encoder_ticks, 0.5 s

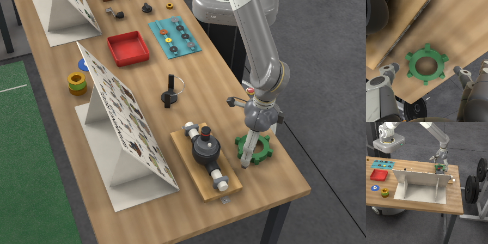R joints 8 42 31 96 -43 59 -145, 622 146 41, 0 0 -100, -96 29 0, 138, tips 0 -82 177, 30 124 157, 0 79 179, -30 125 157. Torso joints 720. Camera 1629 29 1272, -65 -7 -76, -14 99 3
2144,2522,2406,3137,1562,2716,403,138,0,-82,177,30,124,157,0,79,179,-30,125,157,720

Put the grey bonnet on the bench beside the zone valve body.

2165,2512,2415,2996,1560,2905,258,106,0,-69,176,30,124,157,0,58,178,-30,124,157,720
